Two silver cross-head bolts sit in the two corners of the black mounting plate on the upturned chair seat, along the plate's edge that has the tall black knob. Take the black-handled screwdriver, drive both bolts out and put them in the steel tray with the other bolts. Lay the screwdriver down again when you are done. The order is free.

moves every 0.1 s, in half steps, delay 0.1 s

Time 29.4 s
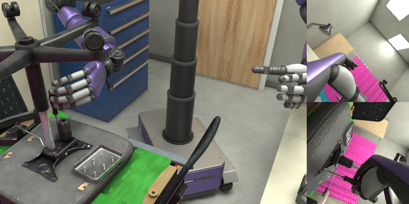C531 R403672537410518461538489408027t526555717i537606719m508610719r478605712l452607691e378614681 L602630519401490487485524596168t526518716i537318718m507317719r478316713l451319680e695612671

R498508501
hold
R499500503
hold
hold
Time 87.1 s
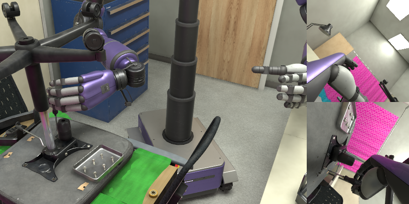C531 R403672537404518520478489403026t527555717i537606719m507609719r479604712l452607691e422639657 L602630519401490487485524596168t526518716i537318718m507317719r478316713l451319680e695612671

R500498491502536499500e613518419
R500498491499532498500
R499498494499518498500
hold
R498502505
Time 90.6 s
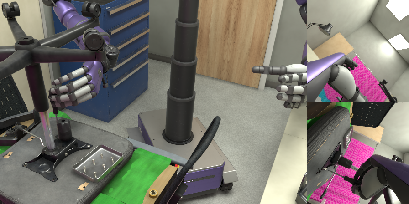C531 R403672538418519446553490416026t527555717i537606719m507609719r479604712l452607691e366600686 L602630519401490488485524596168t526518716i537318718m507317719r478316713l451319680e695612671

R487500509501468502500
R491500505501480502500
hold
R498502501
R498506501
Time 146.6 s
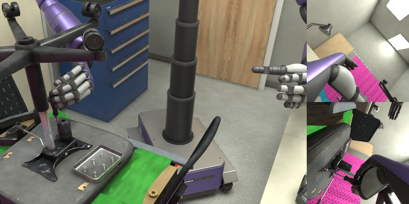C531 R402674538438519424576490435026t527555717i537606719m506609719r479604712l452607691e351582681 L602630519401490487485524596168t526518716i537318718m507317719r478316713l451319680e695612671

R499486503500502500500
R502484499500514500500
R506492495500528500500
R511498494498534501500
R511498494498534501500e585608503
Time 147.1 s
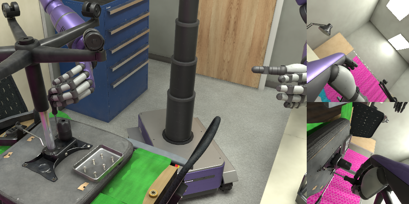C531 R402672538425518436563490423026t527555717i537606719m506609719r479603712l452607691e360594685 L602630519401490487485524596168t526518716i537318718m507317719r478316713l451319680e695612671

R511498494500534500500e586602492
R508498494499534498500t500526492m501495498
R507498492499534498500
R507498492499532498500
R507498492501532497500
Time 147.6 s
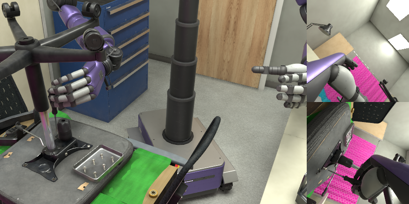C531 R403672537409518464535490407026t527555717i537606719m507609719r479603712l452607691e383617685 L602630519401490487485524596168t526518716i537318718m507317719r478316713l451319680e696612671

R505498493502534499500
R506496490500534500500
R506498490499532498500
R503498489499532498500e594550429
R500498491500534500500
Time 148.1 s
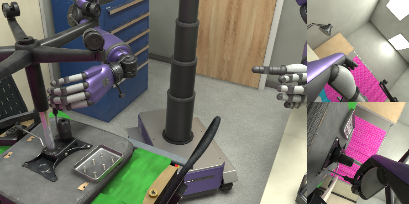C531 R403672537402519495503490401026t527555717i537606719m507609719r479603712l452607691e408633675 L602630519401490487485524596168t526518716i537318718m507317719r478316713l451319680e695612671

R499498489500534500500
R502498490500530500500
R502496495499518498500
R501498502
R498502505
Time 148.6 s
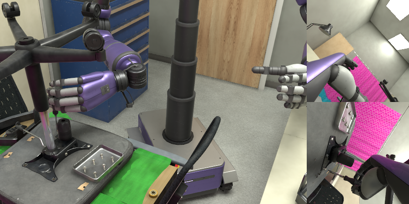C531 R403672536403519517481490402026t527555717i537606719m507609719r479603712l452607691e424639664 L602631519401490487485524596168t526518716i537318718m507317719r478316713l451319680e695612671

R499508503
hold
hold
hold
hold
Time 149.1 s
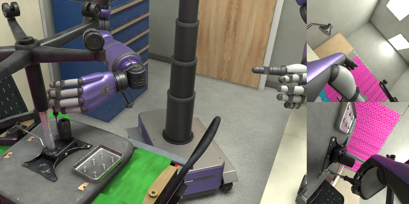C531 R404673536403519516482490402026t527555717i537606719m507609719r479603712l452607691e423639664 L602630519401490487485524596168t526518716i537318718m507317719r478316713l451319680e695612671

hold
R499504503
R500508504
hold
hold
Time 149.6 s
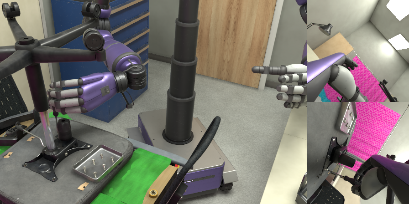C531 R404674536403519516482489402026t526555717i537606719m507609719r479603712l452607691e423639665 L602630519401490487485524596168t526518716i537318718m507317719r478316713l451319680e695612671

hold
R497494504
R497486504
R499488503
hold
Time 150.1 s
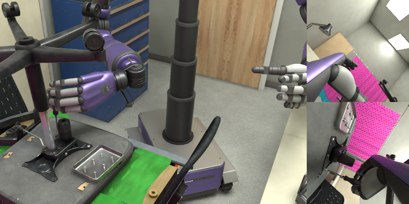C531 R403672536403519516482490402026t527555717i537606719m507609719r479604712l452607691e423639665 L602630519401490487485524596168t526518716i537318718m507317719r478316713l451319680e695612671

hold
R499498503
hold
hold
L492494493496500493500t500498501i500502501m500502500r500503500l500502501
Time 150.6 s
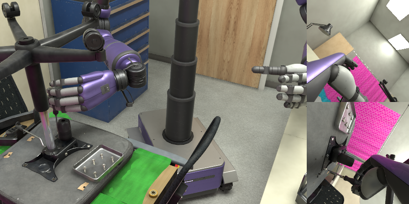C531 R404672536403519516482490402026t527555717i537606719m507609719r479604712l452607691e423639665 L602630519401490487485524596168t526518716i537318718m507317719r478316713l451319680e695612671

L485492481491502487500t500490501i500511501m500511500r500511500l500508504
L474484464486502478500t500489501i500512501m500512500r500512500
L465484453483502471500t500486501i500512500m500512500r500512500l500505503
L463480450481502467500t500487500i500510500m500512500r500512500
L461482450480502465500t500488500i500511500m500512500r500512500l501503502
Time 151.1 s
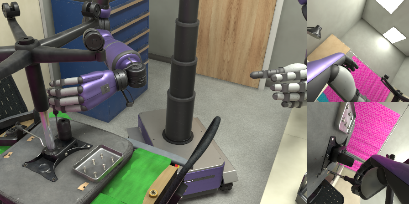C531 R404672536403519516482490402026t527555717i537606719m507609719r479604712l452607691e423639665 L594629509401508490494539592141t527501718i537335720m507333719r478333713l451327684e693606658

L463480450480502465500t500489500i500511500m500512500r500512500l501506503
L461482450480500465500t500488500i500511500m500512500r500512500l501509504
L461480450479500464500t500489500i500511500m500512500r500512500l500510504
R499498503501502502500 L460480453479500464500t500490500i500511500m500512500r500512500l500509504
L461480450480500465500t500490500i500511500m500512500r500512500l500509503
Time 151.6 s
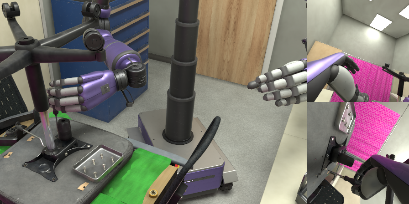C531 R403672536403519516482490402026t527555717i537606719m507609719r479604712l452607691e423639665 L584626494407535490512555583105t527484718i537353720m507353719r478353713l452340690e689594641

L462484452480500465500t500491500i500511500m500512500r500512500l500512501
L460482453480500465500t500491500i500512500m500512500r500512500l500511500
L460480453480498465500t500491500i500512500m500512500r500512500l500507499
Rm500496499r500496498 L458480454478498466500t500491500i500513500m500512500r500512500l500509499
L458482454478500466500t500491500i500513500m500512500r500512500l500511500
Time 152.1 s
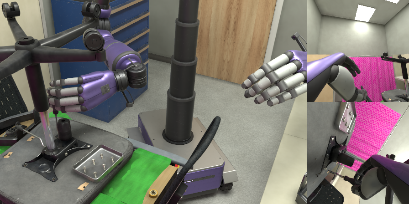C531 R404672536403518516482490402026t527555717i537606719m507609719r479604712l452607691e423639665 L574624480421559483532563571071t527469718i537372720m507372719r478372713l452356691e683581626

L457482452478500466500t500491500i500513500m500512500r500512500l500511500
L457480452478500466500t500490500i500513500m500512500r500512500l500512500
L456482455478500466500t500490500i500506500m500505500r500505500l500512500
L457482457478500466500t500489500i500506500m500505500r500505500l500512500
L456484455477500465500t500489500m500503500l500512500
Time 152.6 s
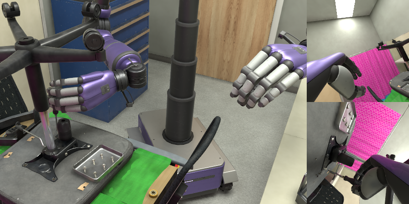C531 R404672536403518516482490402026t526555717i537606719m507609719r478604712l452607691e423639665 L564622466440576473553562558041t527454718i536388720m507386719r478386713l452377691e672567613

L456482455475500465500t500498499i500504499l500509500
L455482456476500467500t500490497i500507498m500505499
L457482459476500467500t500498500i500501500m500501500
L467484470482500473500t500489498i500503499m500502499
L476486481486498482500t501485496i500506498m500503498
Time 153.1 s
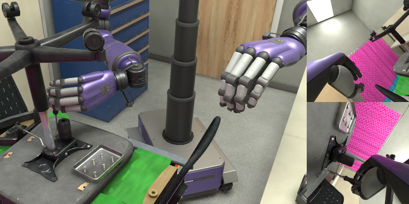C531 R403672536403519516482490402026t526555717i537606719m507609719r478604712l452607691e423639665 L554620453462583460571554546026t527444717i536393719m507391719r478389713l452385691e658553603

R499498503500500500500 L492490493491498491500t500502500i500498500m500499500
R501498502 L499494503t499508503i500494502
Li500493502
hold
hold
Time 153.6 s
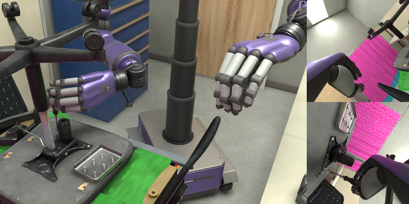C531 R404672536403518516482490402026t526555717i537606719m507609719r478604712l452607691e423639665 L553620451466583456573553544030t526446718i537390719m507390719r478389713l452385691e657552602

L499492503499500498500
R501500502
R504504503
R505506502 L500494504
hold
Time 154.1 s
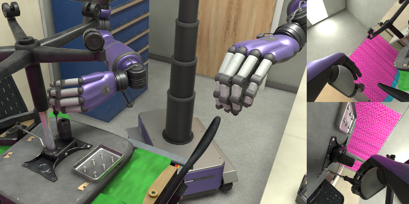C531 R404673536403518516482490402026t526555717i537606719m507609719r478604712l452607691e424639664 L553620451466583456573552544030t526446718i537390719m507390719r478389713l452385691e656552602

hold
hold
hold
R499504503 L500492504
R499506503
R500504504
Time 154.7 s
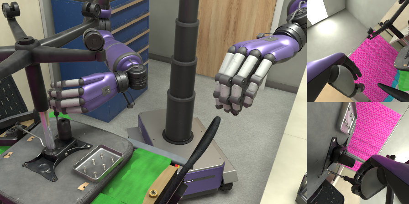C531 R404674536403518516482490402026t526555717i537606719m507609719r478604712l452607691e424639664 L553620451466583456573553544030t526446718i537390719m507390719r478389713l452385691e656552602

hold
R499502503
hold
hold
R499500503
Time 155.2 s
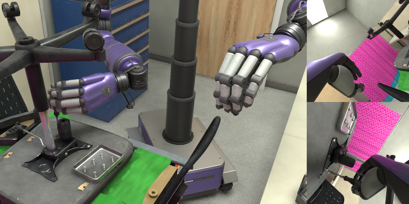C531 R404674536403518516482490402026t526555717i537606719m507609719r478604712l452607691e424639664 L553620451466583456573553544030t526446718i537390719m507390719r478389713l452385691e656552602

R499496503
R500494504
hold
R501498502
hold
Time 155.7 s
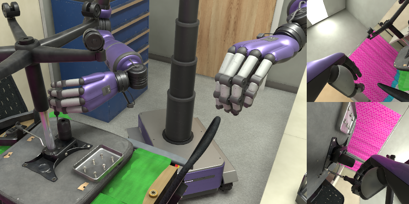C531 R405673536403519516482490402026t526555717i537606719m507609719r478604712l452607691e424639664 L553620451466583456573553544030t526446718i537390719m507390719r478389713l452385691e656552602

hold
R499498503
hold
hold
R499502503
R501506502
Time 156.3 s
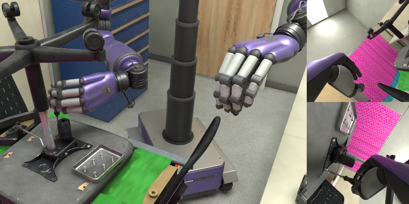C531 R405673536403519516482490402026t526555717i537606719m507609719r478604712l452607691e425640664 L553620451466583456573553544030t526446718i537390719m507390719r478389713l452385691e656552602

hold
hold
hold
R497502508499484498500
R497504515499468498500e432478535
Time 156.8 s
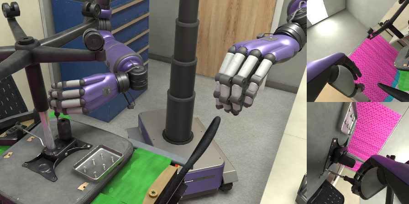C531 R405674536403519515483490402026t526555717i537606719m507609719r478604712l452607691e422639666 L553620451466583456573553544030t526446718i537390719m507390719r478389713l452385691e656552602

R497504520500460500500
R494504519500460500500t500526492i499480493m500495498r500497499
R493504517500460500500
R494504514500462500500
R493504517500462500500
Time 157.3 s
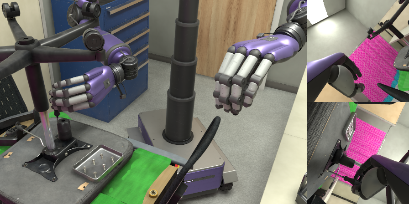C531 R404674537404519480519490402026t525555717i536606719m507609719r478604712l452607691e395626682 L553620451466584456573552544030t526446718i537390719m507390719r478389713l452385691e656551602

R490502516500462500500
R490502516500462500500e408432500
R489504514500464500500e411428490
R487504514500464500500
R487504514500462500500
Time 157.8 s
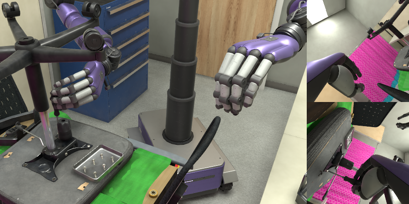C531 R404674538417519447552489415026t525555717i536606719m507609719r478604712l452607691e368603686 L553620451466583456573552544030t526446718i537390719m507390719r478389713l452385691e656552602

R487504514500462500500
R486502512501464502500
R485502510501464502500
R484504508501464502500e446422438
R482504509501464502500e454426429
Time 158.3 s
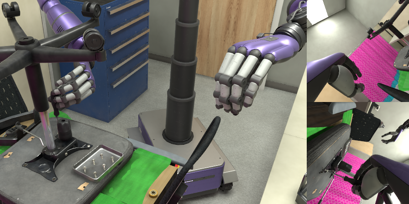C531 R403674539442519421579489440026t525555717i536606719m507609719r478604712l452607691e348576677 L553620451466583456573552544030t526446718i537390719m507390719r478389713l452385691e656552602

R481504507501466502500
R483504506501466502500
R482502505501466502500
R481504503501466502500t502526492
R480504501501466502500
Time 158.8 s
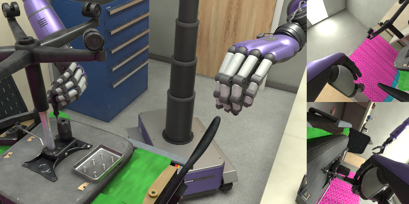C531 R402674540474519405595489472026t525555717i536606719m507609719r478604712l452607691e339556658 L553620451466583456573553544030t526446718i537390719m507390719r478389713l452385691e656552602

R481504498501466502500
R481502498501466502500
R483502498501466502500
R483502498499466503500
R484504495499466503500
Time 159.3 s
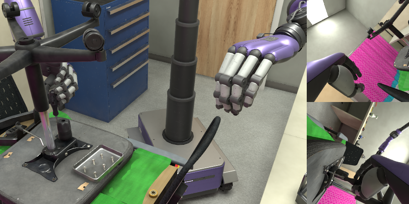C531 R400674540509519402599489507026t525555717i536606719m507609719r478605712l452607691e338548644 L553620451466583456573553544030t526446718i537390719m507390719r478389713l452385691e657552602

R485502497501468502500
R489502497501480502500
hold
hold
hold
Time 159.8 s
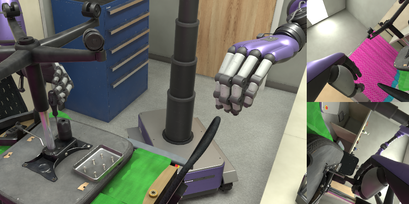C531 R399674539529518406596489527026t525555717i536606719m507609719r478604712l452607691e339549641 L553620451466583456573553544030t526446718i537390719m507390719r478389713l452385691e656552602

hold
R497492504
R499482503501504502500
R509482500501516502500
R519490502500530500500
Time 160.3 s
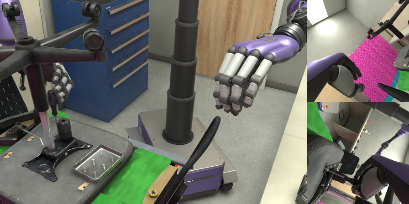C531 R399673539525519405597490523026t526555717i536606719m507609719r478604712l452607691e339544639 L553620451466583456573552544030t526446718i537390719m507390719r478389713l452385691e656552602

R519496506500536500500
R515496508500536500500
R513496507499536498500
R514498506499536498500e502544551
R514496506499534498500e504552561
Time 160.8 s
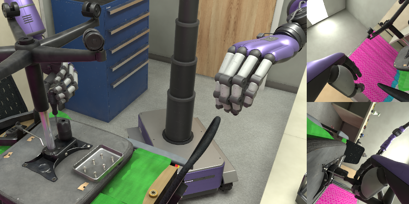C531 R401672539490520403599490488026t526555717i536606719m507609719r478604712l452607691e338547647 L553620451466583456573552544030t526446718i537390719m507390719r478389713l452385691e656552602

R513496504499534498500e508558563
R514496502499534498500
R515496499499534498500
R515496499499534498500
R514494497499534498500
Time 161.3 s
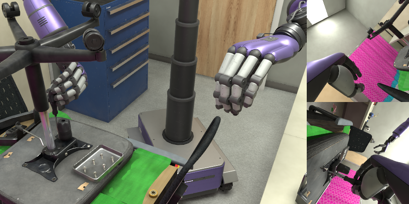C531 R402672539457519412589491454026t526555717i536606719m507609719r478604712l452607691e342565667 L553620451466583456573552544030t526446718i537390719m507390719r478389713l452385691e656552602

R512496498499534498500
R512494496498534496500
R512496494498532496500e561600527
R512496492499532498500e568602514
R512498492499534498500e579606509
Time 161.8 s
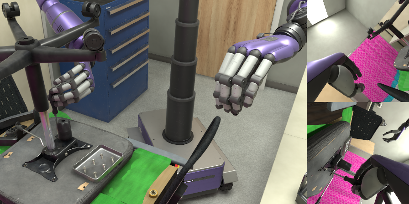C531 R402672538429519432568491427026t526555717i536606719m507609719r478604712l452607691e357591681 L553620451466583456573553544030t526446718i537390719m507390719r478389713l452385691e657552602

R512498492499536498500e589608502
R510496493499536498500
R509496491499534498500
R508498489499534498500
R506498490499534498500
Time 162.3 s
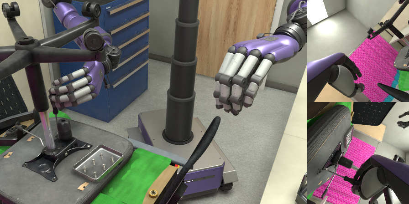C531 R403672538410519460538490408026t526555717i536606719m507609719r478604712l452607691e381616682 L553620451466583456573553544030t526446718i537390719m507390719r478389713l452385691e657552602

R504502495499520498500
R504504500499506498500
Rt502526492
hold
hold
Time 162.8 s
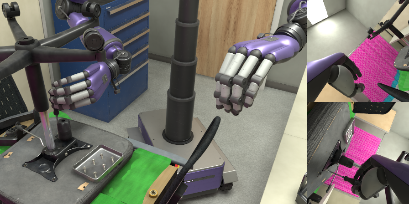C531 R404673537406520473525490404026t526555717i536606719m507609719r478604712l452607691e389622681 L553620451466583456573553544030t526446718i537390719m507390719r478389713l452385691e656552602

R500498500500498500500
hold
R499502503
R499506503
hold
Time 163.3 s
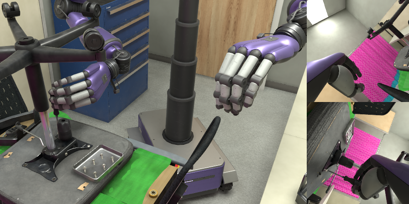C531 R404674537406520472526490404026t526555717i536606719m507609719r478604712l452607691e388622681 L553620451466583456573553544030t526446718i537390719m507390719r478389713l452385691e656552602

hold
hold
R497502508500484500500
R493504513500468500500e428448496
R490504516497462499500e408426496
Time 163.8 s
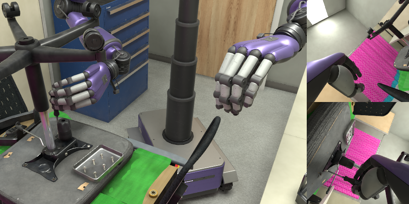C531 R404674537408520465533491406026t526555717i536606719m507609719r478604712l452607691e380616682 L553620451466583456573552544030t526446718i537390719m507390719r478389713l452385691e656552602

R488502515499462498500
R489502514500462500500
R489504513500462500500
R489504513500462500500
R486502512501464502500
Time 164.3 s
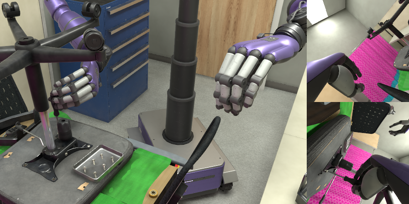C531 R403674538427520435565489425026t525555717i536606719m507609719r478604712l452607691e356590680 L553620451466583456573552544030t526446718i537390719m507390719r478389713l452385691e656552602

R486504512501464502500
R485504510500464500500e452424442
R482504509500464500500e460428435
R481504507501466502500e469434431
R483504506501466502500t504527492
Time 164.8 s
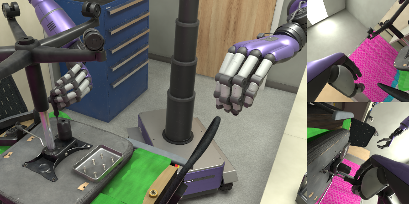C531 R403674539456520413588489453026t525555717i536606719m507609719r478605712l452607691e342564665 L553620451466583456573553544030t526446718i537390719m507390719r478389713l452385691e656552602

R483502506501466502500
R482504505501466502500
R481504503501466502500
R482504500499468503500
R482502500499468503500
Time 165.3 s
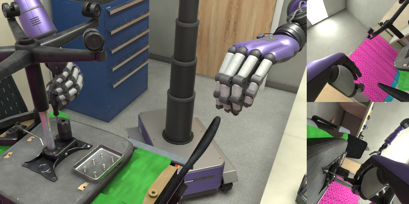C531 R401674540489520403599489487026t525555717i536606719m507609719r478605712l452607691e338549648 L553620451466583456573553544030t526446718i537390719m507390719r478389713l452385691e657552602

R484502499500466500500
R483502498500464500500
R482502496501466502500
R485504497501470502500
R490504498501482502500
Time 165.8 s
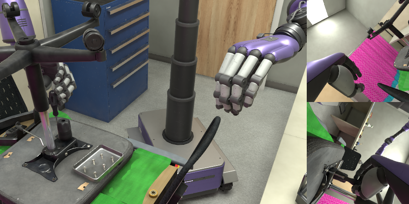C531 R400674539523519404597489521026t526555717i536606719m507609719r478604712l452607691e339548640 L553620451466583456573553544030t526446718i537390719m507390719r478389713l452385691e657552602

hold
hold
hold
R497492504
R499482503500504500500
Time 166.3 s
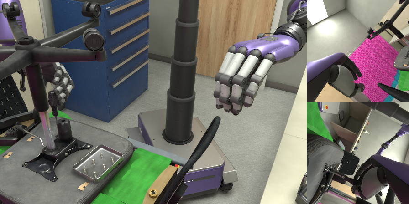C531 R400674539527520406596490526026t526555717i536606719m507609719r478604712l452607691e339547639 L553620451466583456573553544030t526446718i537390719m507390719r478389713l452385691e656552602

R507484501500516500500
R515490503500528500500
R517496507500536500500
R514498509500538500500
R513498507500536500500
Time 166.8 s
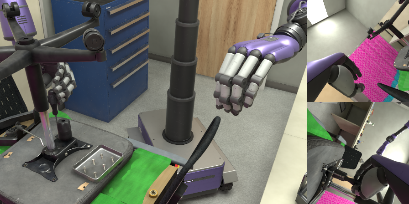C531 R400672538505521402599490503026t526555717i536606719m507609719r478604712l452607691e338544640 L553620451466583456573553544030t526446718i537390719m507390719r478389713l452385691e656552602

R513498507500536500500
R513496504499534498500e502546555
R513496504499534498500e505556563
R513496503499534498500e512566562
R514496502499534498500e519576562
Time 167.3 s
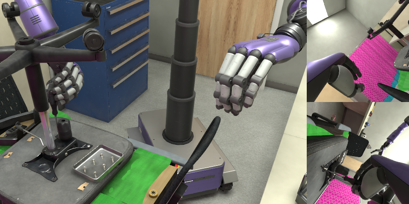C531 R401672539470520407594491468026t526555717i536606719m507609719r478604712l452607691e339555655 L553620451466583456573553544030t526446718i537390719m507390719r478389713l452385691e656552602

R515498499499534498500e527584560
R515496499499534498500
R512496498498534496500
R512496496500534496500
R512496494499534498500
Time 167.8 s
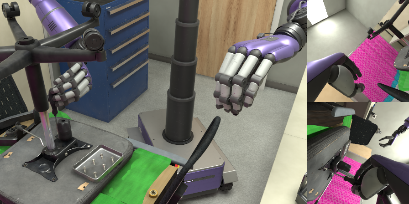C531 R402672539439520423577491437026t526555717i536606719m507609719r478604712l452607691e348578673 L553620451466583456573553544030t526446718i537390719m507390719r478389713l452385691e656552602

R512496494499534498500
R511498494499534498500
R510498493499534498500e580604499
R509498491499534498500
R509498491499534498500
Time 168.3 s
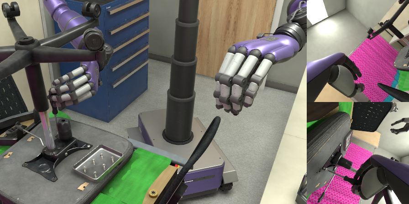C531 R403672538416519449551491414026t526555717i536606719m507609719r478604712l452607691e368605680 L553620451466583456573553544030t526446718i537390719m507390719r478389713l452385691e657552602

R507498492499536498500
R507498492499534498500
R506502495501520497500
R504506500
hold
